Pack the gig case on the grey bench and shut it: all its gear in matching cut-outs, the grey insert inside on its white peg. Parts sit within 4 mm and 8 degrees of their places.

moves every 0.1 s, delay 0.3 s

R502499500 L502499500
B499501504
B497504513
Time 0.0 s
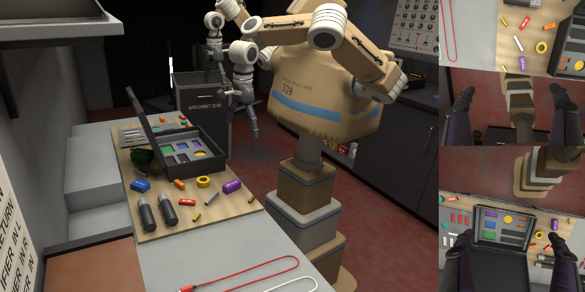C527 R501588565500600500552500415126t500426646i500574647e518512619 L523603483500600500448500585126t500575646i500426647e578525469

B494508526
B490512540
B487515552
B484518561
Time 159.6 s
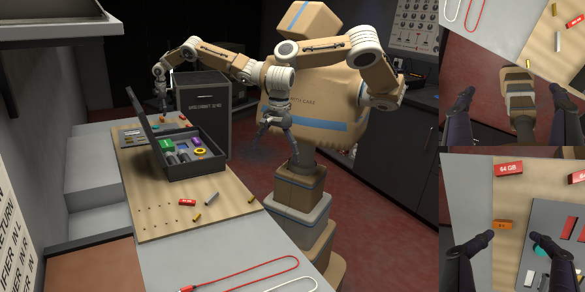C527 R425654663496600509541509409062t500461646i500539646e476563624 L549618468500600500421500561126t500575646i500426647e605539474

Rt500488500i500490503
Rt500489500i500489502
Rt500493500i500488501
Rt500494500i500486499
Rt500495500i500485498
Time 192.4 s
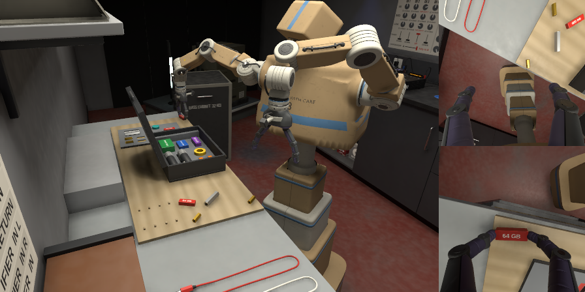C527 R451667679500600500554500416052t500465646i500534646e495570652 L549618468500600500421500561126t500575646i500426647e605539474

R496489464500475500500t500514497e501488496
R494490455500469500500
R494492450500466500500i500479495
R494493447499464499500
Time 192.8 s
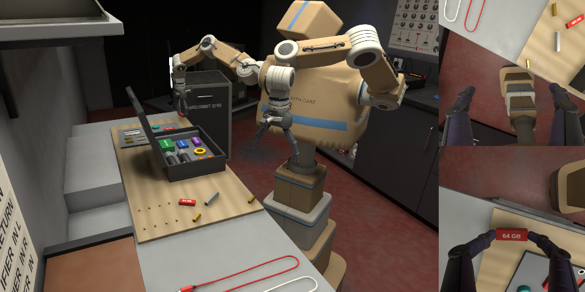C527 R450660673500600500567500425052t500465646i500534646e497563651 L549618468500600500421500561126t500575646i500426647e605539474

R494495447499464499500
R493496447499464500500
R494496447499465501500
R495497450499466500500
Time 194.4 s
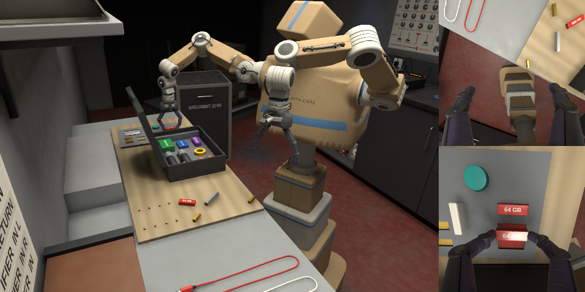C527 R442661623500600500594500534052t500465646i500534646e486561640 L549618468500600500421500561126t500575646i500426647e605539474

R502504500
R501501501
hold
hold
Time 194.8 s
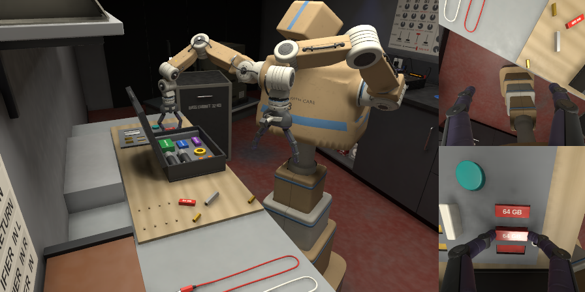C527 R442665623500600499594500534052t500465646i500534646e485563640 L549618468500600500421500561126t500575646i500426647e605539474

R502498500
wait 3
R502499500t500507499i500490498
Rt500501500i500499500
Rt500498500i500502500
R502497501t500496500i500504500
R502491501t500493500i500507500
R500484500500500500500i500507500
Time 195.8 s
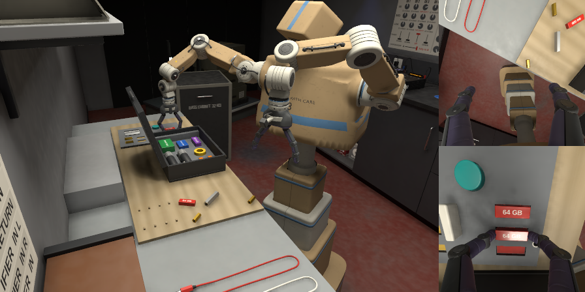C527 R442665623500600499594500534055t500464646i500535646e485563640 L549618468500600500421500561126t500575646i500426647e605539474

R493480499t500497500i500504500
R484481499
R475483499
R470486498
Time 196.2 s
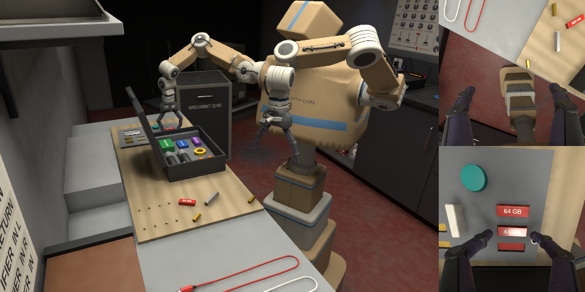C527 R441660623500600499594500534068t500457646i500542646e486561639 L549618468500600500421500561126t500575646i500426647e605539474

R468487498501500500500
R468488498
R468488498
R476491498500500501500
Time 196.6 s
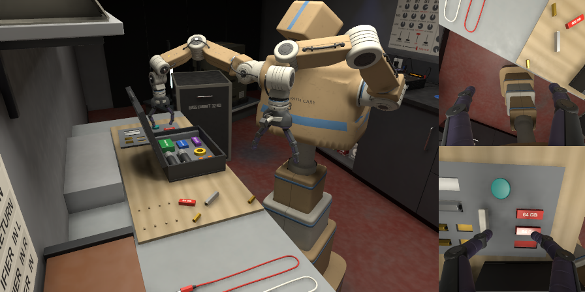C527 R428655622501600500594499533068t500457646i500542646e479564631 L549618468500600500421500561126t500575646i500426647e605539474

R486494498
R493496499
hold
R501497501
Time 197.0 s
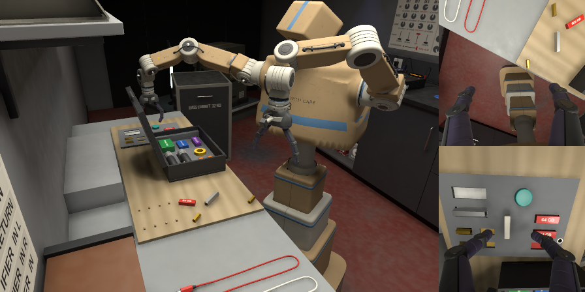C527 R417652621501600500594499533068t500457646i500542646e473565618 L549618468500600500421500561126t500575646i500426647e606539474

hold
hold
hold
hold
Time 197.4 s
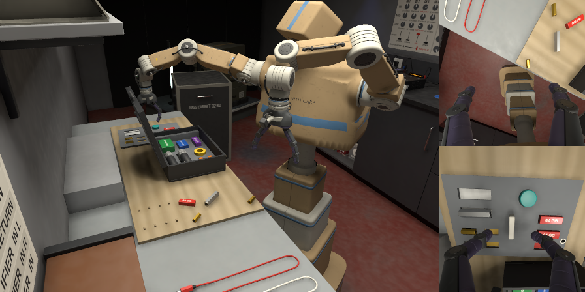C527 R416651621500600500594500533068t500457646i500542646e472565616 L549618468500600500421500561126t500575646i500426647e606539474

hold
R504498500
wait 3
R503507500t500511500i500489500
R503517500t500512500i500488500
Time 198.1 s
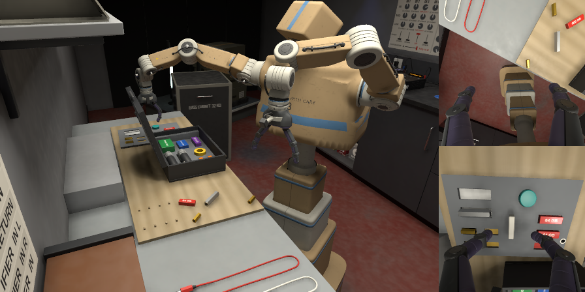C527 R416651621500600500594500533068t500457646i500542646e472565617 L549618468500600500421500561126t500575646i500426647e605539474

R503525500t500512500i500488500
R502526500500499501500t500512500i500488500
R502520500t500501500i500498500
R503510501t500506498i500491498
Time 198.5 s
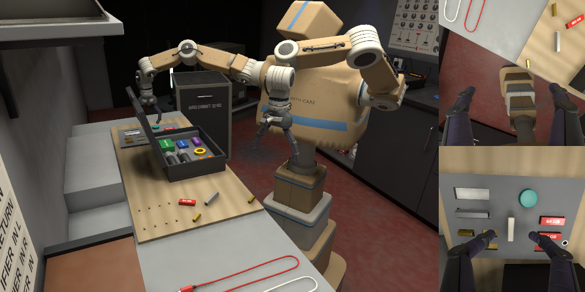C527 R416655621501600500594499533053t500465646i500535646e472567617 L549618468500600500421500561126t500575646i500426647e605539474

Rt500504500i500495500
R502499500t500504500i500496500
Rt500500501i500501501
Rt500505499i500492498
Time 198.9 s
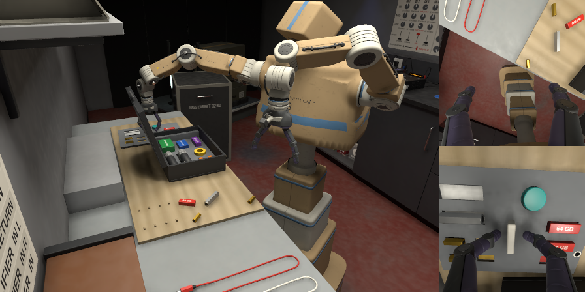C527 R416664621500600500594500534034t500474645i500525646e471571618 L549618468500600500421500561126t500575646i500426647e606539474

Rt500500501i500500501
Rt500505499i500493498
Rt500504500i500498501
R503497500t500505500i500496500
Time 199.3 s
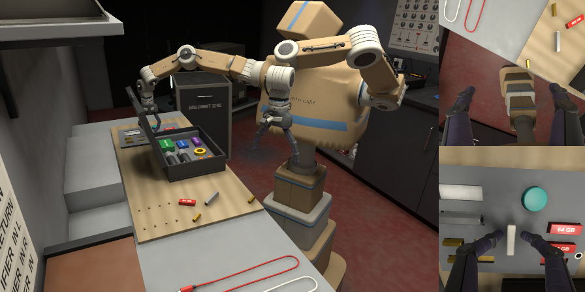C527 R416664621500600500594500534025t500478645i500520646e471572617 L549618468500600500421500561126t500575646i500426647e605539474

Ri500498501
Rt500504501i500496501
Rt500504500
Rt500502500i500495500
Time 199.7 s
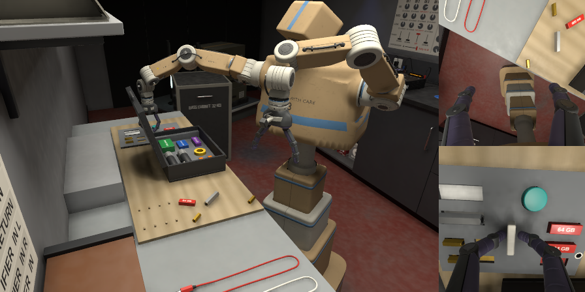C527 R416664621500600500594500534018t500482645i500517646e471572617 L549618468500600500421500561126t500575646i500426647e605539474

Rt500502499
Rt500508497i500489496
Rt500516493i500479490
Rt500521490i500473485
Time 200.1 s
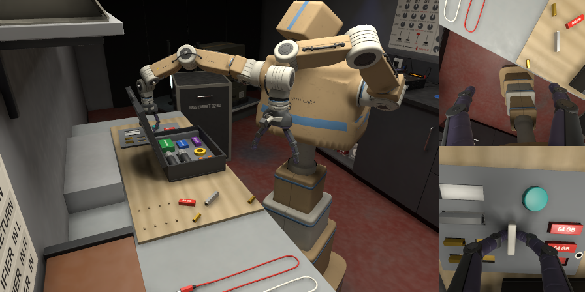C527 R416664621500600500594500534012t500485646i500513647e471571617 L549618468500600500421500561126t500575646i500426647e605539474

R503495500t500519491i500474486
R503489501
R502480500
R502473500i500475487
R503472500
R504477500
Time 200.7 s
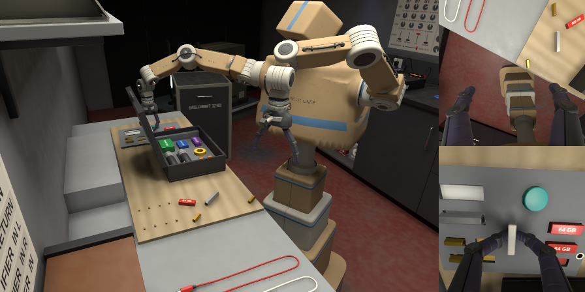C527 R416662622500600500594500534008t500487646i500512646e472570618 L549618468500600500421500561126t500575646i500426647e606539474

R504484501
R504490501
R503493500
hold
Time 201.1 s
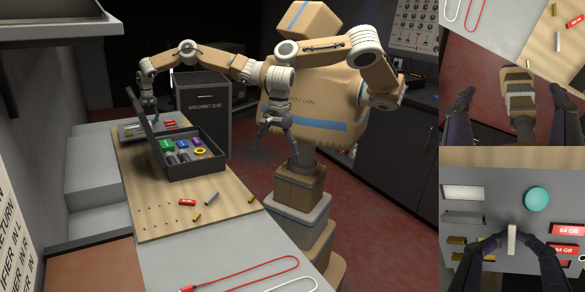C527 R416653621500600500594500534008t500487646i500512646e473565618 L549618468500600500421500561126t500575646i500426647e606539474

hold
hold
R503489500
R504481500500502500500
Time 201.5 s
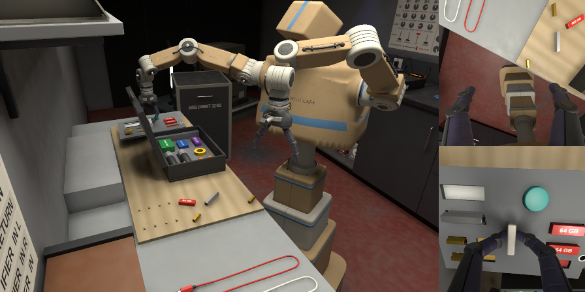C527 R417652621500600500594500534008t500487646i500512646e473564618 L549618468500600500421500561126t500575646i500426647e606539474

R511475499500507500500e504492504
R519474497500514501500e509489515
R527476494501520501500e514487523
R532481493501523500500e517487525
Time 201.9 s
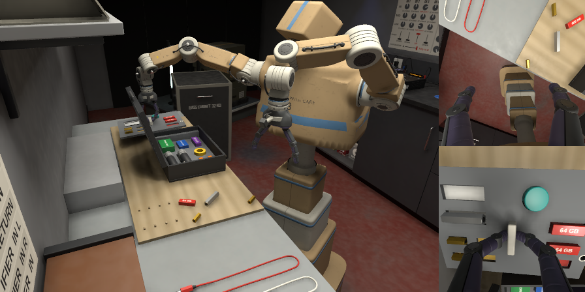C527 R417649621500600500594500533008t500487646i500512646e473563618 L549618468500600500421500561126t500575646i500426647e606539474

R535485490501525500500e518488524
R535489489500526500500e517488519
R535490486500527500500e516487515
R534492484500526500500e514486509
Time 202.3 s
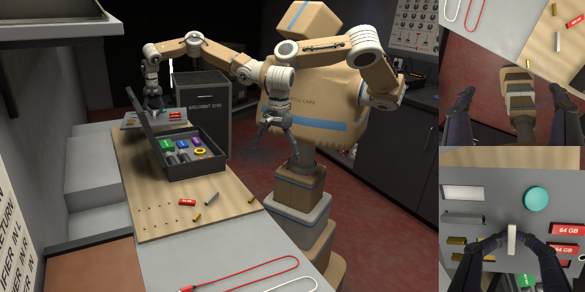C527 R426640619499600501600501508008t500487646i500512646e480557628 L549618468500600500421500561126t500575646i500426647e606539474

R534492480500526500500e512485504
R535494476500526500500e510485500
R534494470500526500500e506484494
R533496464500526500500e501489491
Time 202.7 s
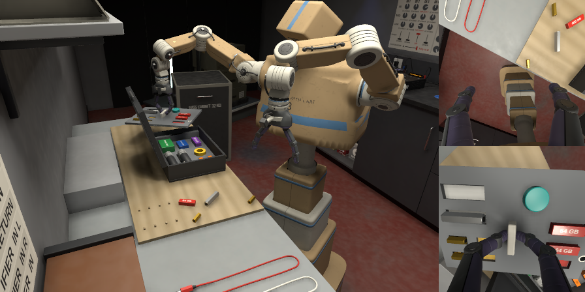C527 R439637614498600502596502471008t500487646i500512646e487552635 L549618468500600500421500561126t500575646i500426647e605539474

R531497459500525500500e493497487
R530498454500523500500e487500482
R526499451500521501500e484498473
R523501450499518501500e484494465
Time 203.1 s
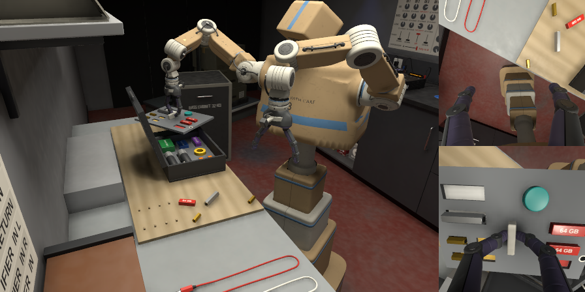C527 R454635600498600504576504435008t500487646i500512646e490546633 L549618468500600500421500561126t500575646i500426647e605539474

R520502448499516500500
R518501449499514500500
R516502454499511500500e489497458
R513502462499509500500
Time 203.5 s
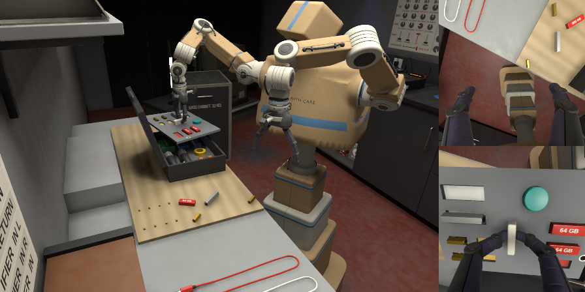C527 R463636580498600505554505416008t500487646i500512646e484543620 L549618468500600500421500561126t500575646i500426647e605539474

R509501474499506500500
R506499484499503500500
R504498492
R502498496499501500500
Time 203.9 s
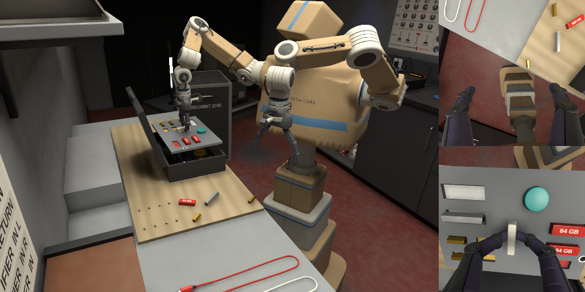C527 R468638562498600506540506408008t500487646i500512646e481541605 L549618468500600500421500561126t500575646i500426647e605539474

R502498498
hold
hold
hold
